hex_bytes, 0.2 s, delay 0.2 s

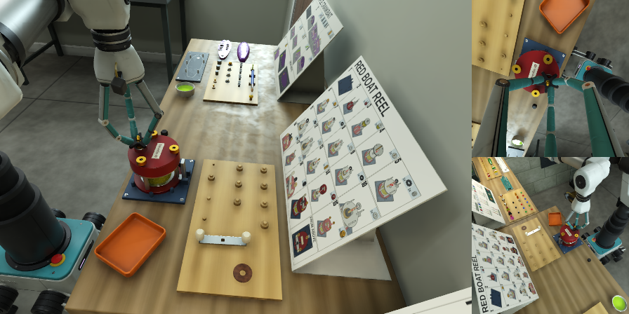R -193 404 483, 0 100 0, -98 0 22, 17, tips 0 -22 199, 9 6 199, -9 7 200. Base. Camera 530, 4 68 73, 100 -6 0

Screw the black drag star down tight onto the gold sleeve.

7E67EF8038017F9D6CFD8800800800800800800800800800800800800
